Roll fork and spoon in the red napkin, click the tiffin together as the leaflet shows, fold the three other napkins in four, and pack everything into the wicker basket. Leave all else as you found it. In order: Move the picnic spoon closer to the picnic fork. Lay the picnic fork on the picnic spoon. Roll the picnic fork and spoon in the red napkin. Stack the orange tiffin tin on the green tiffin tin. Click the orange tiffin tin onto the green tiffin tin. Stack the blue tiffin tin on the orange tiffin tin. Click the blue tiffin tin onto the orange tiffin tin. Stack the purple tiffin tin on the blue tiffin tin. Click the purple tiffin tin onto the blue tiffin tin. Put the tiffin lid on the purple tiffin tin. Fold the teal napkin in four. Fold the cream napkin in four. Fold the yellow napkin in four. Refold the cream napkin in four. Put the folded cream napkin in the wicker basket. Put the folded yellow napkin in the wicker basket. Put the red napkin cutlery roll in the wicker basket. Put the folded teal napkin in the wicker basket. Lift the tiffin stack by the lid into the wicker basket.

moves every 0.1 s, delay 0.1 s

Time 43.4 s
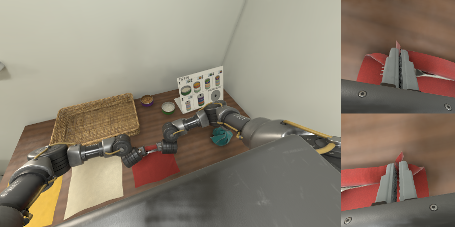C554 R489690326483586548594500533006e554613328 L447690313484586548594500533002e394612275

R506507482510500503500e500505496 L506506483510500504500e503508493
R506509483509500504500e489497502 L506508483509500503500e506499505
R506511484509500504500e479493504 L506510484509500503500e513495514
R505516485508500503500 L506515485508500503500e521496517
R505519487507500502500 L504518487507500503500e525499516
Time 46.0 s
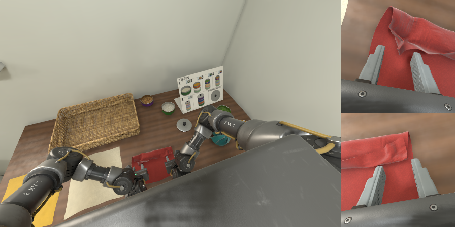C554 R500695305477574564594500533040e547615326 L450695289478574563594500533040e401615276

R509495472495500498500 L506495471495500498500
R505498479497500499500 L505498479496500499500
R502500489498500499500 L502500489
hold
L500500500
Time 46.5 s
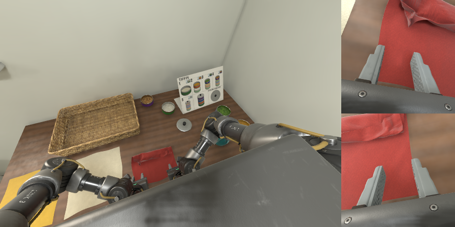C554 R504693294480579558594500533040e555621321 L452693277479579558594500533040e397620268

hold
R501501498500500500496 L501501498500500500496
R505506489499500500500 L501507487499500499500
R509514480498500499496 L502514477497500499500
R507522482498500499495 L501522480498500499495
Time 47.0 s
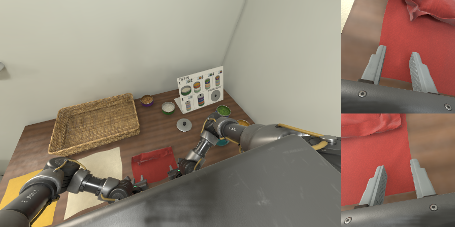C554 R505695291480580557594500533032e554621320 L452695273480580557594500533036e398620268

R504526489498500500500 L501526488499500499500
R502518496 L500517496499500500500
L500506499
hold
hold
